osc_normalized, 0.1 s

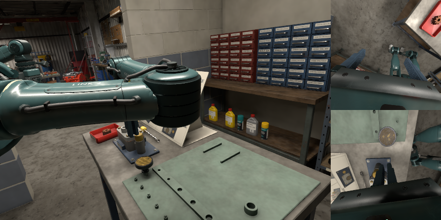R 393 -199 117, 0 0 -100, -98 20 0, 9. L 337 319 214, 0 0 -100, 0 -100 0, 110. Base. Camera 11 -631 376, 75 57 -33, 58 -81 -10

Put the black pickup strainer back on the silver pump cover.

[-0.030, -0.050, -0.019, 0.001, 0.000, -0.043, 0.10, 0.000, 0.000, 0.000, 0.000, 0.000, 0.000, -1.00, 0.000, 0.000, 0.000]
